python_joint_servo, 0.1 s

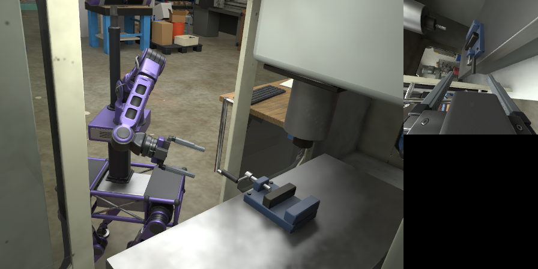R joints 56 51 -34 81 103 91 -46, 381 -557 1054, 96 5 -26, -24 -23 -94, 80. Torso joints 91. Camera 416 -1505 1608, -2 90 -43, 99 7 9
arm.servo_j([0.980, 0.881, -0.599, 1.418, 1.793, 1.584, -0.807])
arm.gripper.move(0.080)
torso.move(0.091)

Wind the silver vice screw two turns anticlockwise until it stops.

arm.servo_j([0.983, 0.890, -0.591, 1.414, 1.802, 1.586, -0.806])
arm.gripper.move(0.068)
